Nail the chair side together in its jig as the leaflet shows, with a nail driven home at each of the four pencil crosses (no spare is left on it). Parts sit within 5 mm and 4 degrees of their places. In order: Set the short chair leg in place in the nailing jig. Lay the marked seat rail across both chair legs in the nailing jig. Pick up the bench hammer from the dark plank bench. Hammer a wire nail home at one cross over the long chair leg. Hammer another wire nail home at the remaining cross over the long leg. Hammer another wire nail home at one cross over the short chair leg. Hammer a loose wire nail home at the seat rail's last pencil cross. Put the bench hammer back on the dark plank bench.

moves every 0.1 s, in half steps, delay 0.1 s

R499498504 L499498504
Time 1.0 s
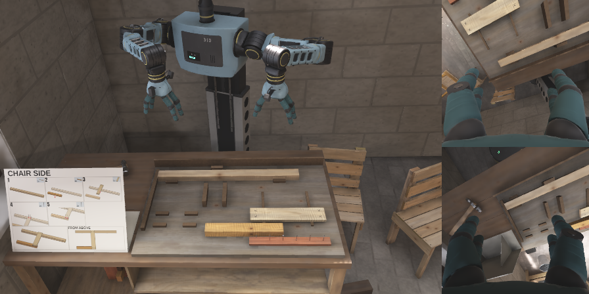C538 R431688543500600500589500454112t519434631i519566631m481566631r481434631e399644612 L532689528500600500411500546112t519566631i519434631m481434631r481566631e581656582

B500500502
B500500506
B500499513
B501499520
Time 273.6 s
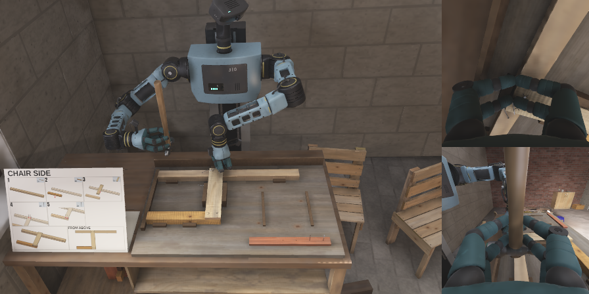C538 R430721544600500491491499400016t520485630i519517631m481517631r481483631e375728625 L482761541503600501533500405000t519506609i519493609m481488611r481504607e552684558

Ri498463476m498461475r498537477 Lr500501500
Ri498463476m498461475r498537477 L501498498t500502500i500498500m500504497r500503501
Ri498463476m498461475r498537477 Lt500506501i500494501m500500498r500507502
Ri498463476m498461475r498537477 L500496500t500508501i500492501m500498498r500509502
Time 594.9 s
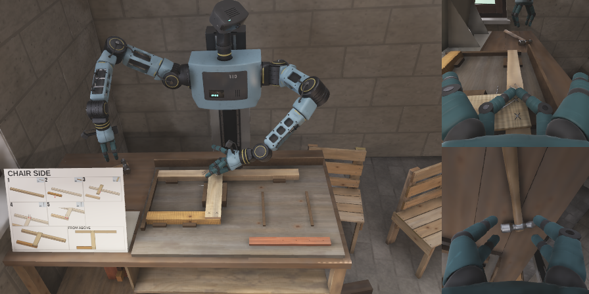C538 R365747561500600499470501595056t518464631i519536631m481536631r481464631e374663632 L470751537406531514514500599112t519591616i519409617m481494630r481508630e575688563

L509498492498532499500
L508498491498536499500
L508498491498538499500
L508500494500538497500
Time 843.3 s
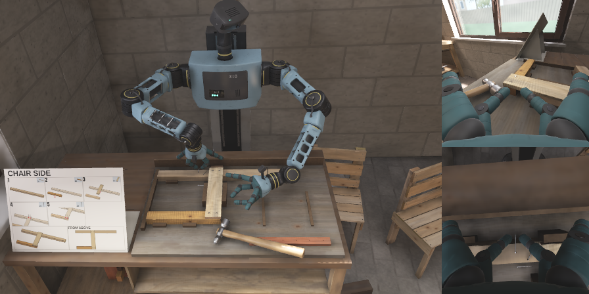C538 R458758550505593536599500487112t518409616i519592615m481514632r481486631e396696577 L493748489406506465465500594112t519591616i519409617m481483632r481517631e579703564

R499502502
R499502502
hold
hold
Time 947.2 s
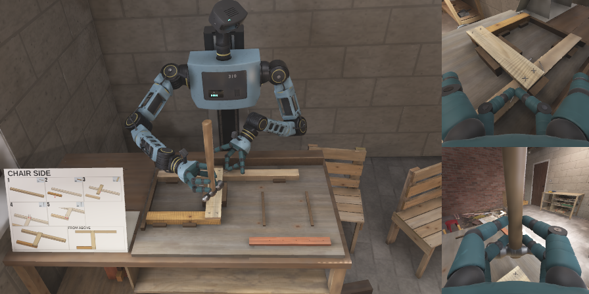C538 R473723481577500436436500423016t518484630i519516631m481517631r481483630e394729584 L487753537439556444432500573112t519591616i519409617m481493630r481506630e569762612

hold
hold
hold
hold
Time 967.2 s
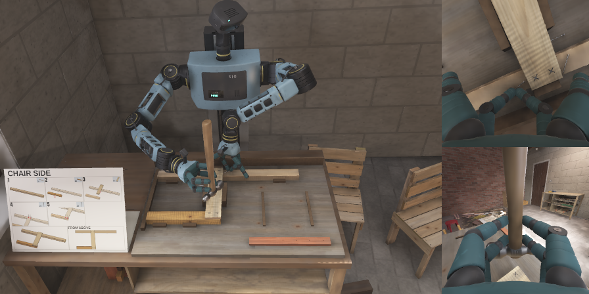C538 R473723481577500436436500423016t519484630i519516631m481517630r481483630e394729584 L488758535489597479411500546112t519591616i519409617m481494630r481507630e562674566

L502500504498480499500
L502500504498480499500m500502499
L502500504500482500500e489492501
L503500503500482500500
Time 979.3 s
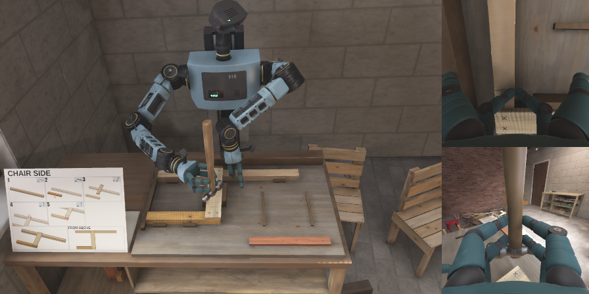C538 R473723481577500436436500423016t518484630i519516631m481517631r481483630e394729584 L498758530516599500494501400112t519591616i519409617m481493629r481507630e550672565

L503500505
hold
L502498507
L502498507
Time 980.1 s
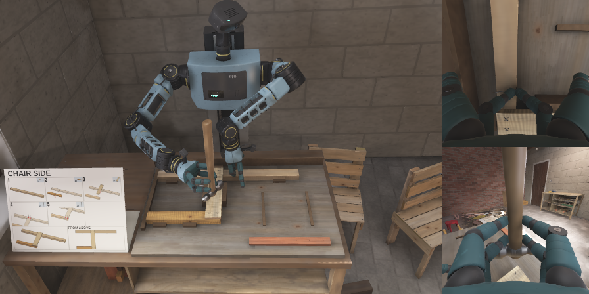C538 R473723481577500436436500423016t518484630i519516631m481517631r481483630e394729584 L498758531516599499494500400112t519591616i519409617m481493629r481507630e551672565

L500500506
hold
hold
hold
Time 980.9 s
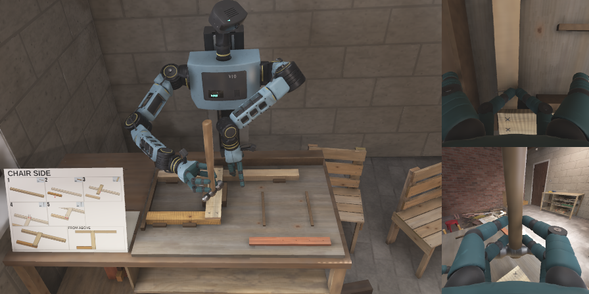C538 R473723481577500436436500423016t518484630i519516631m481517631r481483630e394729584 L498758532516599499494500400112t519591616i519409617m481493629r481507630e551672566

L500498506
L500498506
hold
L502498507
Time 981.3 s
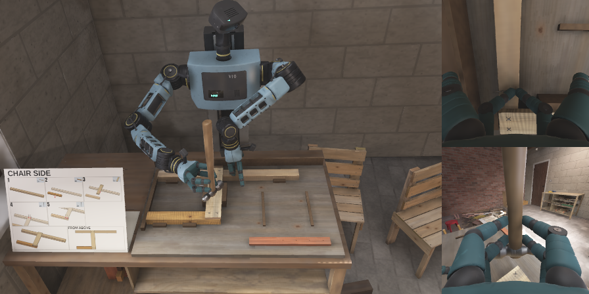C538 R473723481577500436436500423016t518484630i519516631m481517631r481483630e394729584 L498758532516599499494500400112t519591616i519409617m481493629r481507630e551672566

hold
hold
hold
hold
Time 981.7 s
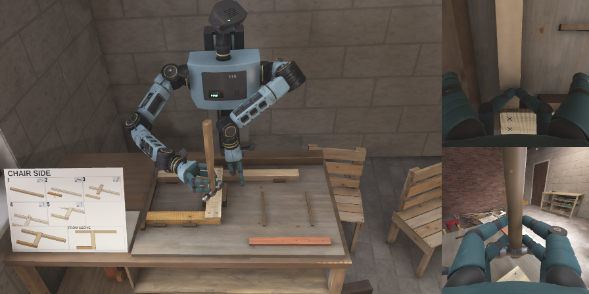C538 R473723481577500436436500423016t518484630i519516631m481517631r481483630e394729584 L498758533516599499494500400112t519591616i519409617m481493629r481507630e551671566

hold
L502500501
L501500498
hold
L501498498
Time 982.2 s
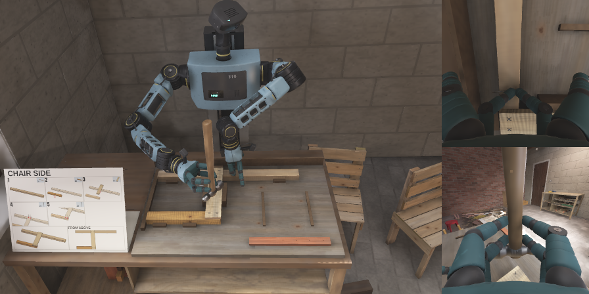C538 R473723481577500436436500423016t518484630i519516631m481517631r481483630e394729584 L498758532516599500494501400112t519591616i519409617m481493629r481507630e551672566

L501498498
L501498498
L501498498
hold
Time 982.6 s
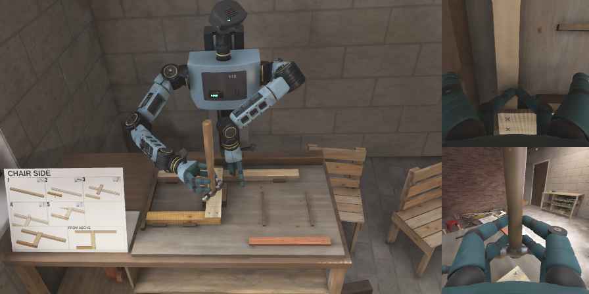C538 R473723481577500436436500423016t518484630i519516631m481517631r481483630e394729584 L498758531516599500494501400112t519591616i519409617m481493629r481507630e551672566

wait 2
L500500503
hold
Rt501524488 L500500506
hold
L502498507
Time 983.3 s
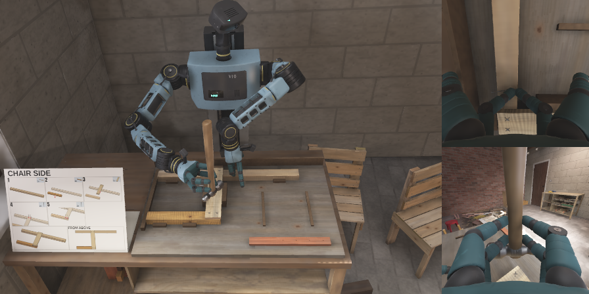C538 R473723481577500436436500423016t518484630i519516631m481517630r481483630e394729584 L498758532516599500494501400112t519591616i519409617m481493629r481507630e551672565

hold
L500498506
L500500506
L500500506
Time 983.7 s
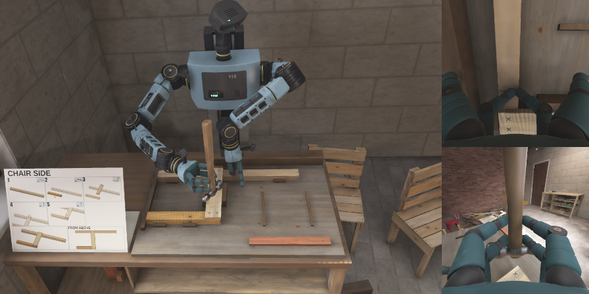C538 R473723481577500436436500423016t519484630i519516631m481517630r481483630e394729584 L498758532516599499494500400112t519591616i519409617m481493629r481507630e551672566

L502500507
hold
L502498504
hold
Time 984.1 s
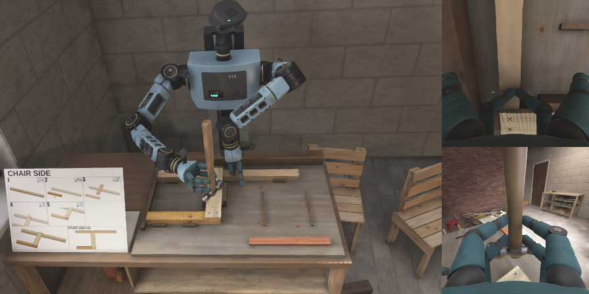C538 R473723481577500436436500423016t519484630i519516631m481517630r481483630e394729584 L498758533516599499494500400112t519591616i519409617m481493629r481507629e551672566

hold
L502498501
hold
L501498498
L501496498
L501492498500502500500
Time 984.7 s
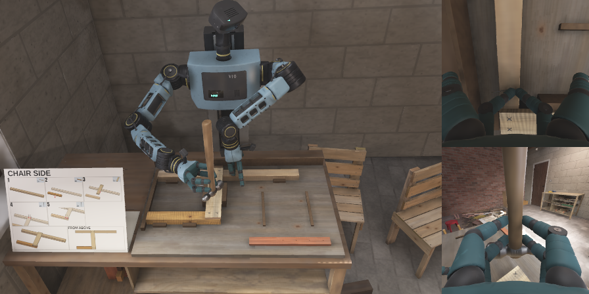C538 R473723481577500436436500423016t519484630i519516631m481517630r481483630e394729584 L498758532516599500494501400112t519591616i519409617m481493629r481507629e551672566

L501488498500504500500
L500486500500508500500
L500486503498510499500
L500490506498520496500
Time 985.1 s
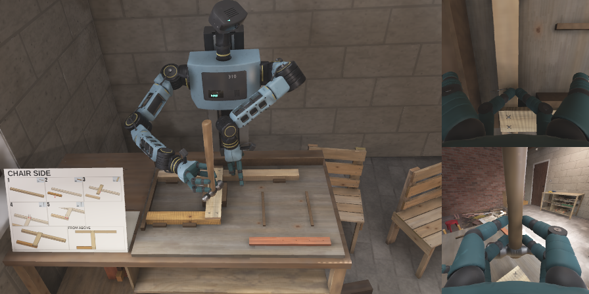C538 R473723481577500436436500423016t519484630i519516631m481517630r481483630e394729584 L498757532516599499492501400112t519591616i519409617m481493629r481507629e551671566

L498494509495532493500
L497496510495540490500
L497496513495542490500
L497494513495542490500
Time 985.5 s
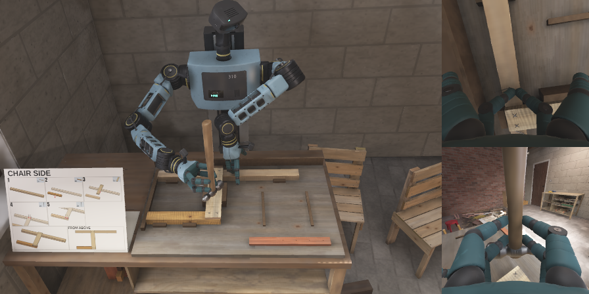C538 R473723481577500436436500423016t519484630i519516631m481517630r481483630e394729584 L497755532519598494475499403112t519591616i519409617m481493629r481507629e550670566

L497496513493542489500
L497496513493542489500
L497496513495542488500
L497496513496542489500
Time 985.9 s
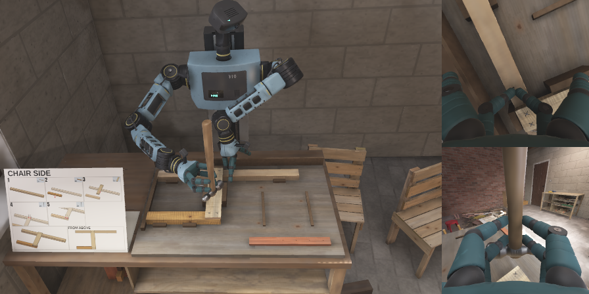C538 R473723481577500436436500423016t519484630i519516631m481517630r481483630e394729584 L497755534523596486450499413112t519591616i519409617m481493629r481507629e549668567

L497496513495542490500
L497496513492540491500
L498496511491538492500
L498498511490536494500e495482509
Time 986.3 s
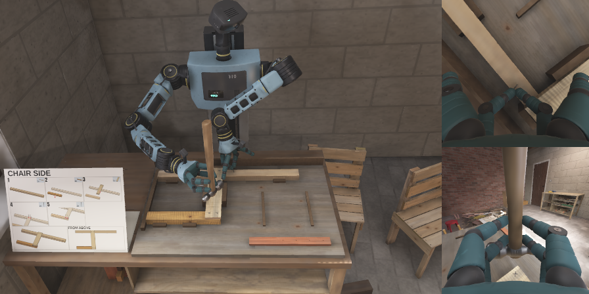C538 R473723481577500436436500423016t519484630i519516631m481517630r481483630e394729584 L496754536524594476430500429112t519591616i519409617m481493629r481507629e548666568

L498498511488536495500
L497498513488536495500
L497498513488536495500
L498500511490536497500
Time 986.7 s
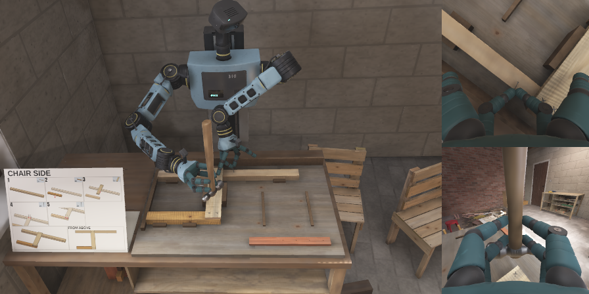C538 R473723481577500436436500423016t519484630i519516631m481517630r481483630e394729584 L495754537520591463414499449112t519591616i519409617m481493629r481507629e547662570

L498498511490536497500
L498498511488536495500
L498498511488534495500
L498498511488534495500
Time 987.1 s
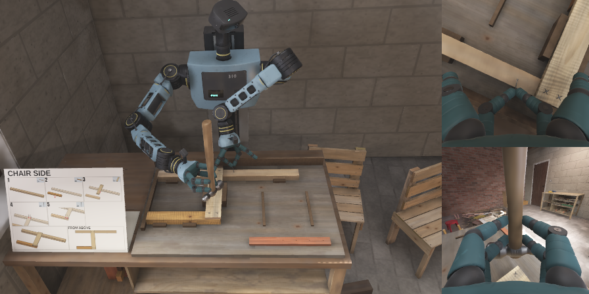C538 R473723481577500436436500423016t519484630i519516631m481517630r481483630e394729584 L494754539514588455405498467112t519591616i519409617m481493629r481507629e548661571

L498498511490534497500
L498500511490532497500
L499500510491526498500
L499498507494516498500
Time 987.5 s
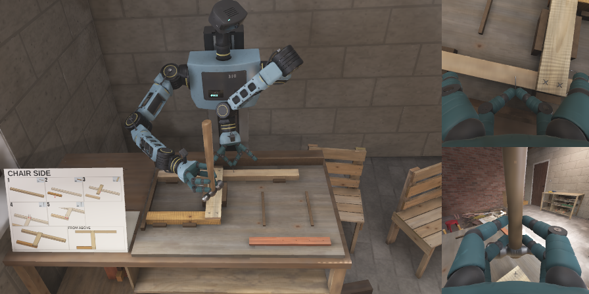C538 R473723481577500436436500423016t519484630i519516631m481517630r481483630e394729584 L493754540505584446400500490112t519591616i519409617m481493629r481507629e550658573

hold
hold
L502500501
hold
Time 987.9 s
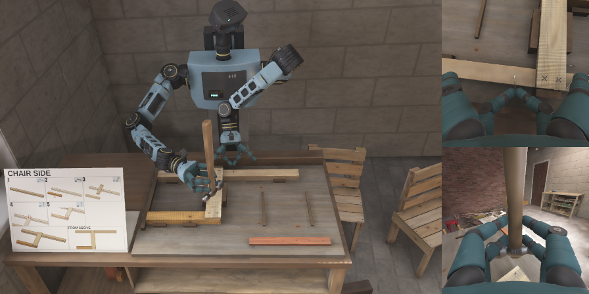C538 R473723481577500436436500423016t519484630i519516631m481517630r481483630e394729584 L493754540503583444400500495112t519591616i519409617m481493629r481507629e550658573

Lm500493502r500507502
hold
hold
hold
hold
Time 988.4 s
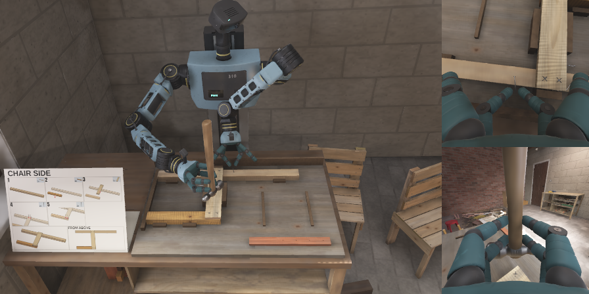C538 R473723481577500436436500423016t519484630i519516631m481517630r481483630e394729584 L493754540503583444400500495112t519591616i519409617m481487631r481513631e550658573

Lm500499500
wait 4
L502502504500502500500
L502506504
L502510504500504500500
L500512503
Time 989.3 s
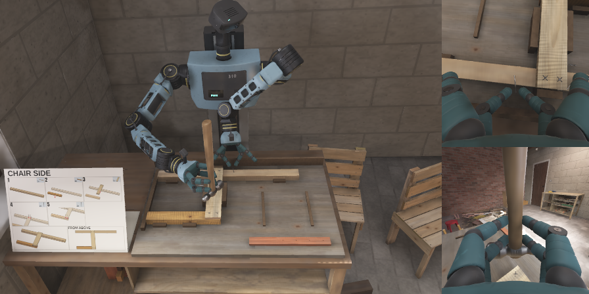C538 R473723481577500436436500423016t519484630i519516631m481517630r481483630e394729584 L493755541503583444400500496112t519591616i519409617m481486631r481514631e550658573

L500512503
L500512503500502500500
hold
L502506501
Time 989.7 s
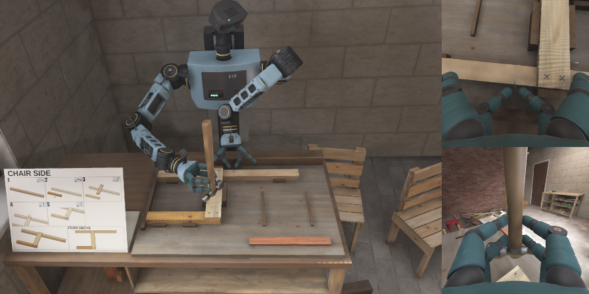C538 R473723481577500436436500423016t519484630i519516631m481517630r481483630e394729584 L493757541502583445400501498112t519591616i519409617m481486631r481514631e549660572

L502504501
L502504501
L502504501
Le494500500
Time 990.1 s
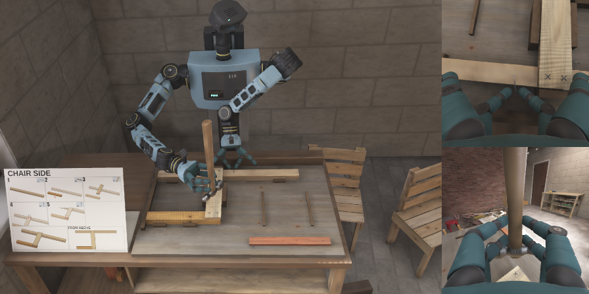C538 R473723481577500436436500423016t519484630i519516631m481517630r481483630e394729584 L493758540502583445400501498112t519591616i519409617m481486631r481514631e548661572

hold
hold
L502500504
hold
hold
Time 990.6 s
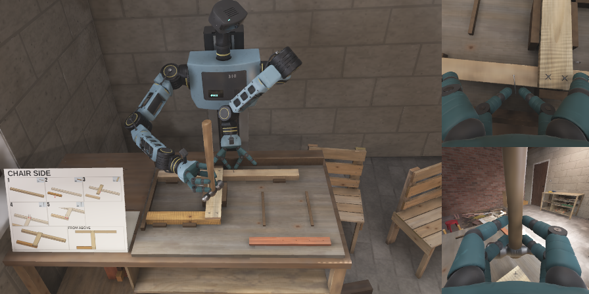C538 R473723481577500436436500423016t519484630i519516631m481517630r481483630e394729584 L493759540502583445400501498112t519591616i519409617m481486631r481514631e548660572

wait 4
L500498500
hold
hold
hold
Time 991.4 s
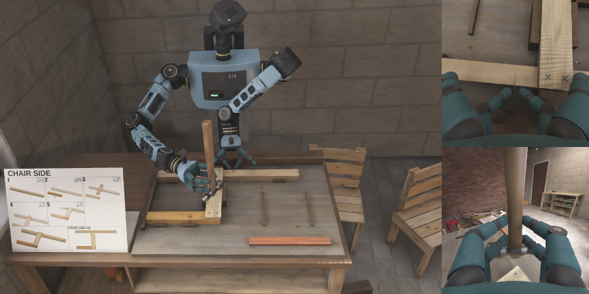C538 R473723481577500436436500423016t519484630i519516631m481517630r481483630e394729584 L493758540502583445400501498112t519591616i519409617m481486631r481514631e548660572

hold
L500500503
hold
hold
L503500503
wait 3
Lm500506500r500494500
hold
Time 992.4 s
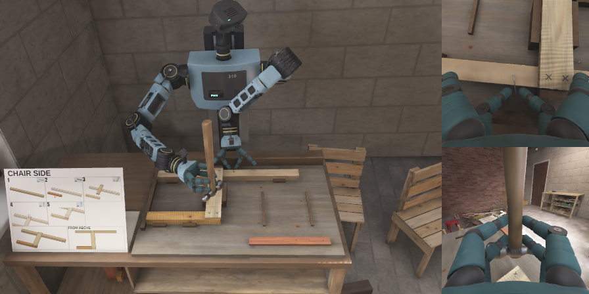C538 R473723481577500436436500423016t519484630i519516631m481517630r481483630e394729584 L493759540502583445400501498112t519591616i519409617m481486631r481514631e548660572

hold
hold
hold
hold
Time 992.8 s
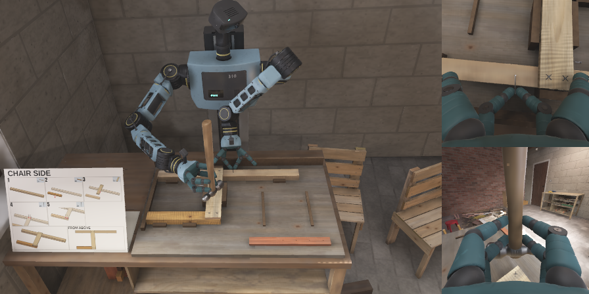C538 R473723481577500436436500423016t519484630i519516631m481517630r481483630e394729584 L493759540502583445400501498112t519591616i519409617m481492631r481508631e548660572

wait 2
Lr500499499
Lm500501499
Lr500499498
hold
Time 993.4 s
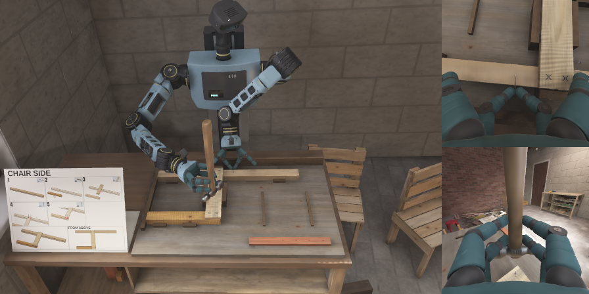C538 R473723481577500436436500423016t519484630i519516631m481517630r481483630e394729584 L493759540502583445400501498112t519591616i519409617m481492631r481508631e548660572

Lm500502499
L500498503r500499500
Lr500499501
L500496503r500498502
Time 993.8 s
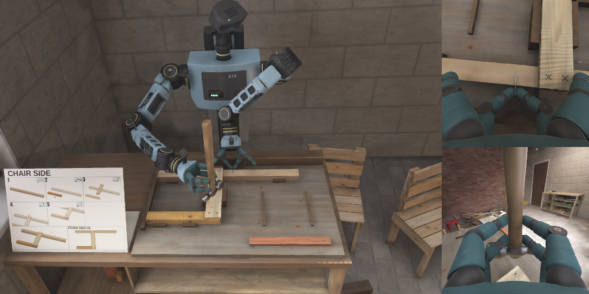C538 R473723481577500436436500423016t519484630i519516631m481517630r481483630e394729584 L493759540502583445400501498112t519591616i519409617m481492631r481508630e548660572

L502494501m500501500r500497501
L503492503r500497501
L503492503m500501501
L502492501r500498499
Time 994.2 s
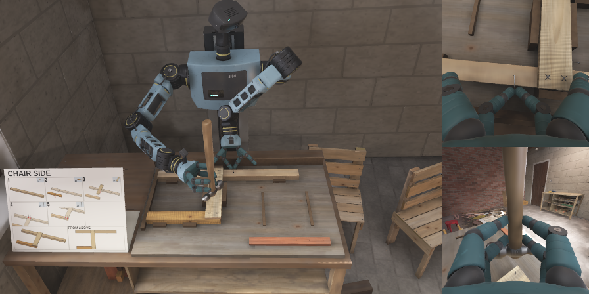C538 R473723481577500436436500423016t519484630i519516631m481517630r481483630e394729584 L493758540502583445400501498112t519591616i519409617m481492631r481507632e548660572

L500490500
L501488498
L501488496
L501490493499502502500
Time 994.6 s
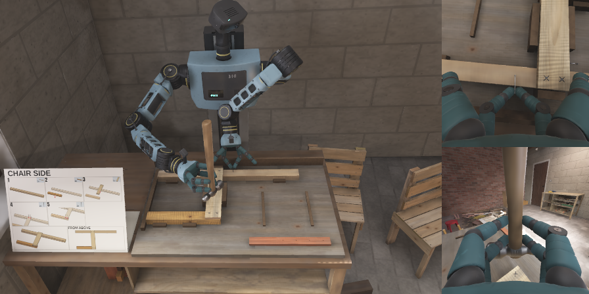C538 R473723481577500436436500423016t519484630i519516631m481517630r481483630e394729584 L493756540502583445400501498112t519591616i519409617m481491632r481507632e549659572

L502492491499506502500
L502492491500512500500
L502494491500518500500
L501496493500522500500
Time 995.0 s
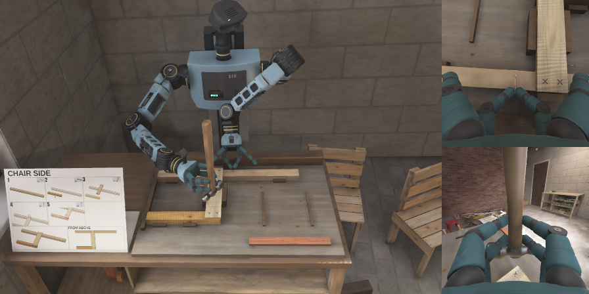C538 R473723481577500436436500423016t519484630i519516631m481517630r481483630e394729584 L493755538499583445400500502112t519591616i519409617m481491632r481507632e551659573

L501498493500522500500
L501498493500518500500
L501498496499512502500
hold
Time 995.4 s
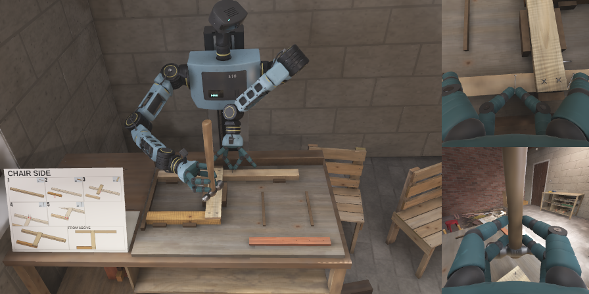C538 R473723481577500436436500423016t519484630i519516631m481517630r481483630e394729584 L493755536492583445401500515112t519591616i519409617m481491632r481507632e555659573

L500498503
hold
hold
L500498503500504500500
L502498501498510499500
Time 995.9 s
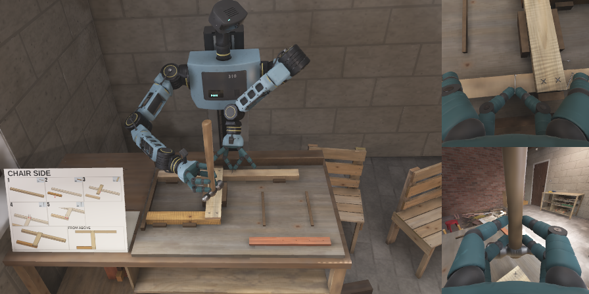C538 R473723481577500436436500423016t519484630i519516631m481517630r481483630e394729584 L493755536491583445401500516112t519591616i519409617m481491632r481507632e555659573

L502498501498518499500
L502498501499522502500e516498506
L502498501499524502500
L502498501499526502500e533510499
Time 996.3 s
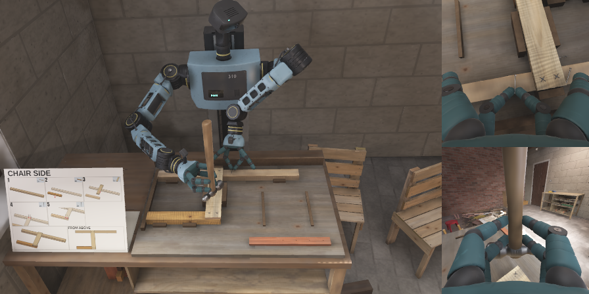C538 R473723481577500436436500423016t519484630i519516631m481517630r481483630e394729584 L492755536485583446404500527112t519591616i519409617m481491632r481507632e557659574

L502498501499526502500e543524492
L502498501499526502500e549532489
L502498501497524500500e548536491
L500498500497524500500e546538492
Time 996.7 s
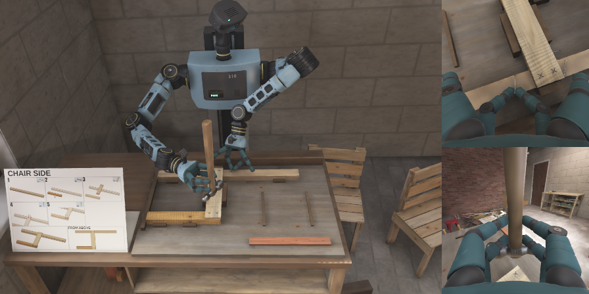C538 R473723481577500436436500423016t519484630i519516631m481517630r481483630e394729584 L492754536475582449410500544112t519591616i519409617m481491632r481507632e566663573

L500498500499524502500e546538495
L500498500499526502500e545536497
L500498500499526502500e541534498
L502498501499526502500
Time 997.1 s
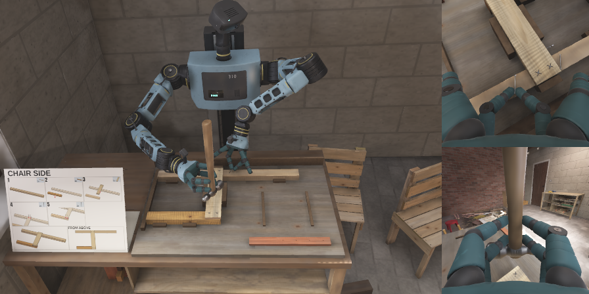C538 R473723481577500436436500423016t519484630i519516631m481517630r481483630e394729584 L492754536468582452417500556112t519591616i519409617m481491632r481507632e572667572

L500498500499524502500e530524502
L500498500497524503500e531526503
L500498500497524503500
L500498500497526503500e527522505
